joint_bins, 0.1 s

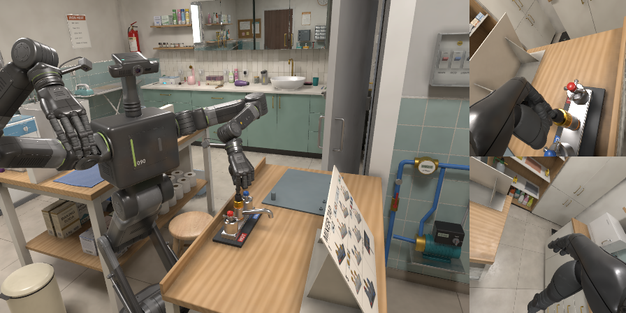R joints 140 65 -84 100 -82 106 -144, 365 -343 465, 0 0 -100, 100 0 0, 96, tips 15 -12 123, 21 106 124, 4 106 125, -13 107 122, -28 104 102. L joints 109 57 -106 132 64 -60 61, 399 145 154, 2 -2 -100, -92 40 -3, 0, tips 21 -44 80, 18 -46 124, 6 -44 74, -10 -40 66, -22 -38 59. Torso joints 325. Base. Camera 1116 -592 703, -65 66 -37, 72 69 -4

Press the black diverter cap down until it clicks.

128 129 128 128 128 128 128 255 128 128 128 128 128 128 128 128 128 128 128 128 128 128 128 132 127 131 128 134 125 126 0 128 128 128 128 127 128 128 128 128 128 128 128 128 128 128 128 128 128 128
